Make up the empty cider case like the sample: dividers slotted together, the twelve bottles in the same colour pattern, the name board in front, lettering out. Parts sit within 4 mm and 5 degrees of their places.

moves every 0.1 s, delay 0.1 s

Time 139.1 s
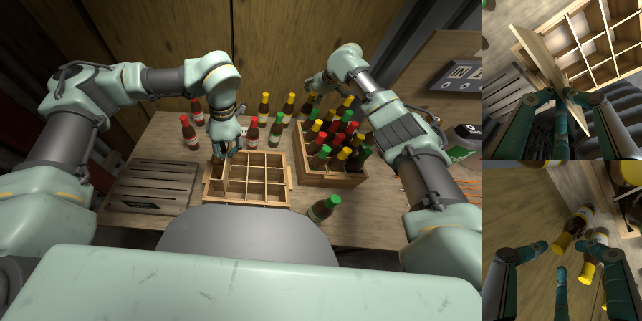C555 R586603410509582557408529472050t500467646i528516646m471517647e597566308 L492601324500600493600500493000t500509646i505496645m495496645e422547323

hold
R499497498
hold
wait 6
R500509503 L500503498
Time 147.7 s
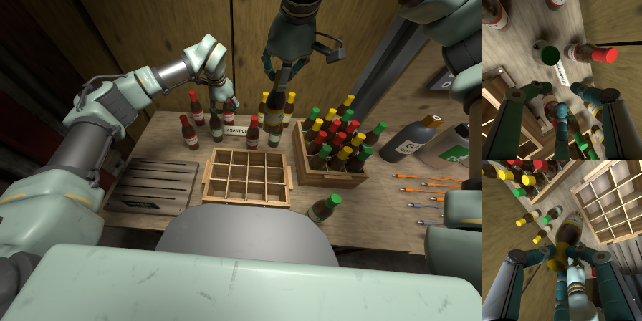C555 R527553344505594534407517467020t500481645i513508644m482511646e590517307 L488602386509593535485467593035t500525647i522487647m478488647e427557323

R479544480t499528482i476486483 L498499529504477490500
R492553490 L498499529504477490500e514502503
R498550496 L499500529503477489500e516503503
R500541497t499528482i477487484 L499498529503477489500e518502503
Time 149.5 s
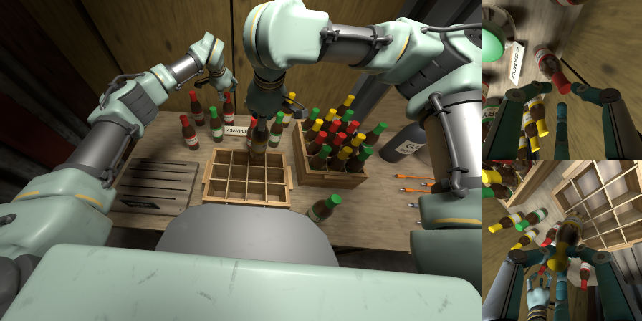C555 R519577337505594533407517467020t500481645i513508645m482511646e585530313 L487602411510587549424475560035t500525647i522487647m478488647e439557325

Rt498528482i480489487
Rt498528482i480489488
Rt498528482 L501497498
Rt498528482
Rt498528482i481489488
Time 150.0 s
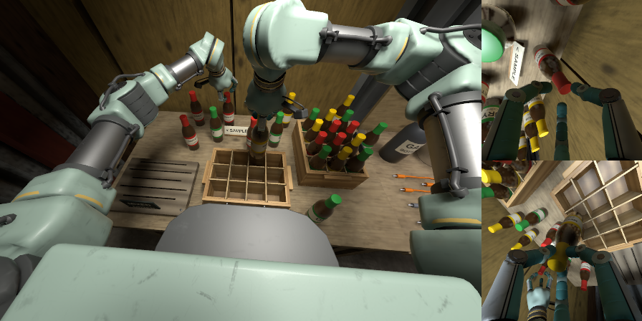C555 R519577337505594533407517467020t500481645i513508645m482511646e585530313 L487602411510587549424475560035t500525647i522487647m478488647e439557325

R501498498t498528482 L500500498t500505500i503498500m497498500
R501502496499500501500t498528482 L501508503501499500500t500508500i506496500m494496500
R502506495498500501500t498528482i481490489m532472469 L502518508i506497500m494496500
R502508495t498528482 L503524512
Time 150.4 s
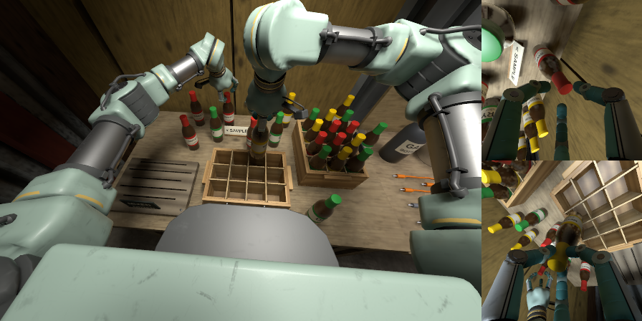C555 R520578337505594533407516467020t500481645i513508645m482511646e586530313 L487603412510587549424475560044t500530647i526485647m474485647e439557326

R501507496499500501500t498528482i482490489 L503524512
R501506497t498528482 L502517508
R500506498t498528482m531472469
R500507498t498528482i483490490 L500501499
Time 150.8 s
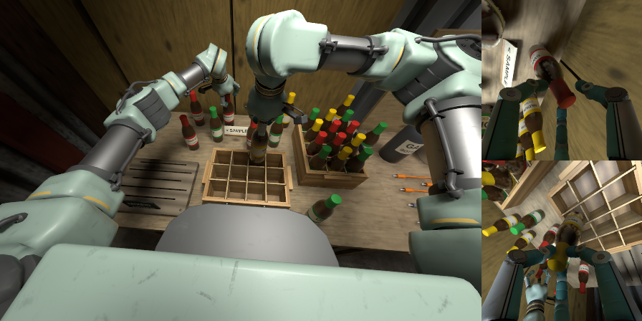C555 R520581336504595531407515466020t500481645i513508645m482510646e586533313 L488611416510587549424475560050t500533647i529484647m472484647e445561325

R500510498t498528482
R500516498t498528482
R500523499t498528482e500528503
R500531499t498528482
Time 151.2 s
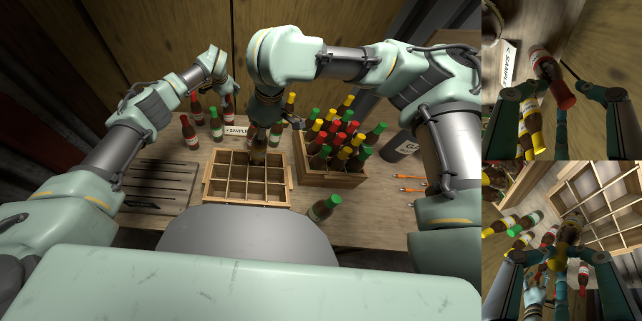C555 R520585336504595531407515466020t500481645i513508645m482510646e587536313 L488611416510586549424475560050t500533647i529484647m472483647e446561326

R500536499t498528482i484491491
R500539498t498528482
R500539498t498528482
R500535498t498528482e501540498
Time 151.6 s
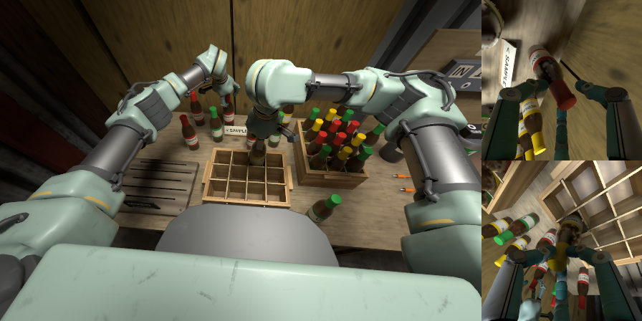C555 R520597336504595531407515467020t500481645i513508645m482510646e587546314 L488611416510586549424475560050t500533647i529484647m472483647e446561325

R500528498t498528482e499532498
R499518498t498528482i485491492
R499510498t498528482
R499504498t498528482
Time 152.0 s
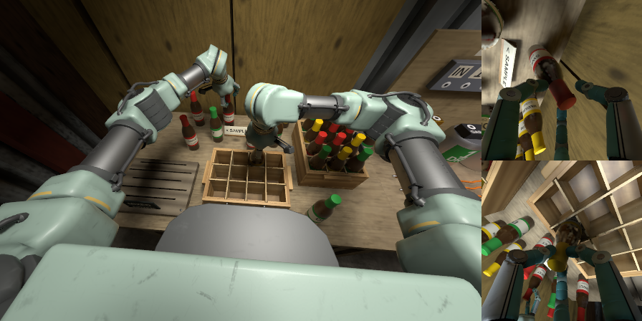C555 R520607336504595531407515466020t500481645i513508645m482510646e587557314 L488611416510586549424475560050t500533647i529484647m472483647e446561325

R500501499t498528482m531471468
Rt498528482i485492492
Rt498528483
Rt498528482
R500498498t498528482
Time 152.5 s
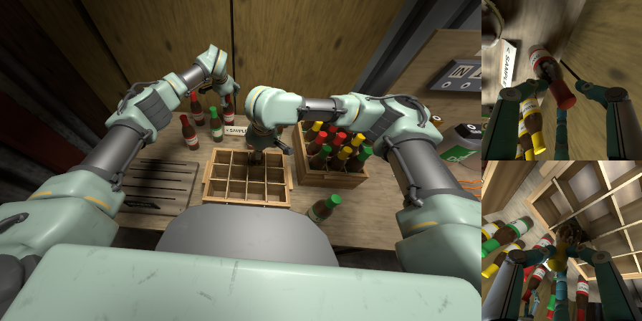C555 R520608336504595531407515466020t500481645i513508645m482510646e587558314 L488611416510586549424475560050t500533647i529484647m472483647e446561326

Rt498528482
Rt498528482i486492492
Rt498528482
Rt498528482
Rt498528482
Rt498528482
Rt498528482
Rt498528482
Rt498528482i486492493
Rt498528482
R500500499t498522488i490494495m528478477 Lt500496500i496502500m504502500
R500504499t499508497i496498499m510491495 Lt500488500i489506500m511506500
R500507499t500499500i501500500m499500500 Lt500488500i489506500m511506500
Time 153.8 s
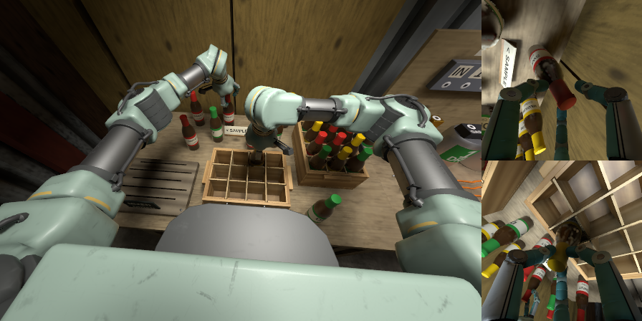C555 R520608336504595532407515466021t500481645i513508645m482510646e587558314 L488611416510586549424475560046t500531647i527485647m473484647e446561326

R500504498t500498500i502501500m498500500 Lt500494500i495503500m505503500
R501497498t500497500i504502500m498501500 Lt500496498i493504497m506504497
R501484496t500496499i504502500m498501499 Lt500496497i492505495m506503496
R500473492t500489500i512507501m492505500 Lt500491497i489507495m510506496
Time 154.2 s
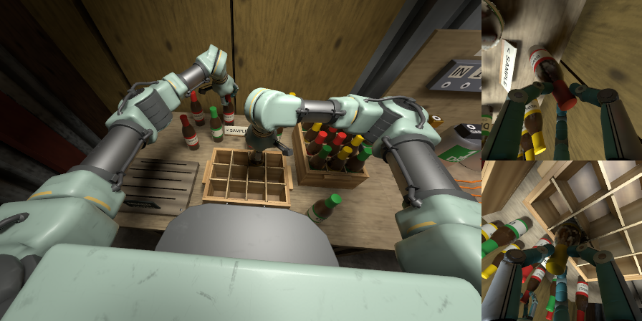C555 R520609336504595531407515466027t500478646i515510645m478512646e587559314 L488611416510587549424475560028t500522646i520488647m482490646e446561326

R499467488i512506501m491506500 Lt500491497i489507495
R499465486t500493501i510505501m492505500e499470502 Lt500490497i488508495m510506496
R504465483498497499500m497502500e504472499 Lt500490496i487509494m511506495e506501500
R511467480496494499500m501499500 Lt500489496i486509494m512507494
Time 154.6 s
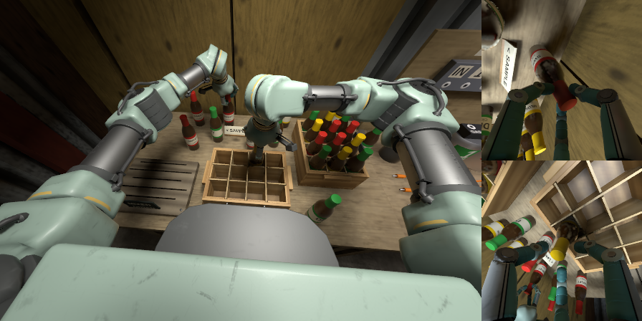C555 R520599333504595532407515466050t500468646i527516646m469518646e587550314 L488611416510587549424475560026t500521646i519489646m484490646e446561326

R523476475493488498500 Lt500488495i486509493m512508493
R532486472490483498500 L501495498t500487495i485509493m513509493
R539496469488480497500 L500482495499500500500t500486494i484510492m514510492
R542501469488478497500 L499466491498500500500t500485493i483510491m515510491
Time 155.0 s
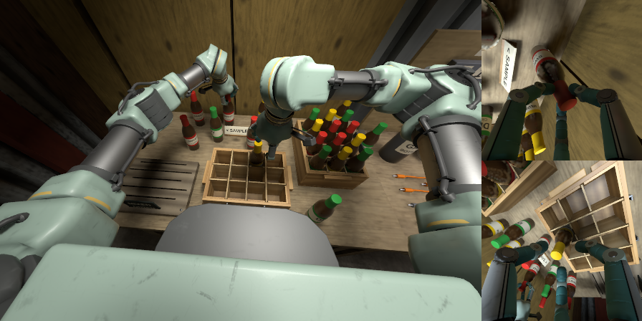C555 R527592326502597525413514454050t500467646i528516646m471517646e593543312 L488611416510587549424475560025t500521646i518490646m484490646e447561326

R543505468488478497500e542518478 L498445486496500501500t500485493i482511491m516512490
R542507468488477498500e543521475 L496432480493500501500t500484492m517513489
R542507467488477499500e542523472 L496425473491500502500t500483492i483510491m518514489
R542508468488477500500e542522469 L498426466490500502500t500482491i482510490m519514488
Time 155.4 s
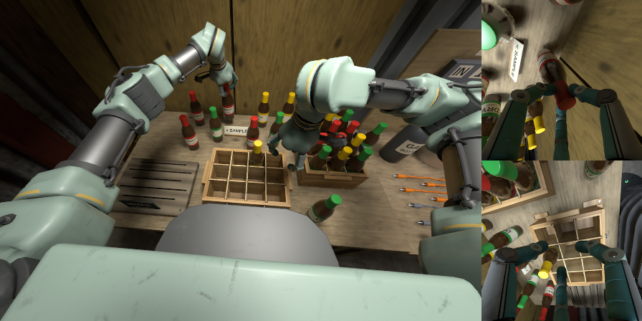C555 R540594316500599512427508432049t500467646i528516646m471517646e606547305 L487596412509589544424477561023t500520646i516491646m484490646e444553326

R542507468488478501500e540522467 L502436455490500502500i481511489m519515487
R542507469488478501500 L505449444492500501500t500481490i480512488m520516486
R542506468489478502500 L507467434494500501500t500480490m521517485
R541504469489477503500 L509480428t500479489i479512487m522517484
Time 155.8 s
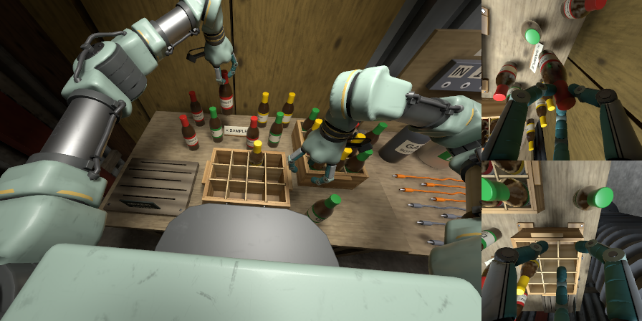C555 R553597306498600498446497416049t500467646i528516646m471517646e620553295 L488577398507593535424482563022t500520646i516491646m484490646e439539326

R541504469489477503500 L511492424t500478488i478513486m523518483
R539504470489478503500 L512498422
R535504474491481503500 L513501422t500477487i476514484m524519481
R528503479493485503500e518501471 L514502423t500476487m525520480
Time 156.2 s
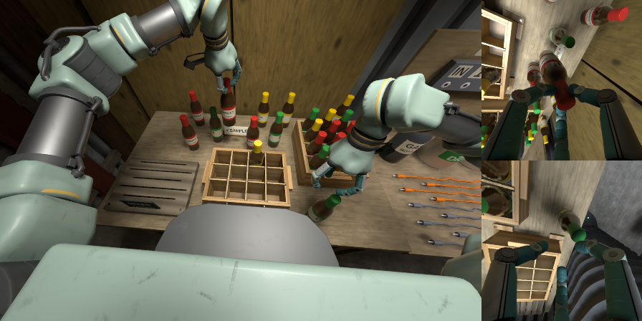C555 R567599296496599486469485406049t500467646i528516646m471517646e631557282 L492574375507594534425483563022t500520646i516491646m484490646e428536324

R517501486495490502500e513498481 L514502423t500476486i475515483m526520479
L513502423t500475486i474515482m527521478
R502499497 L513501423t500474485i473516481m527521477
L513501424i473516480m528522476
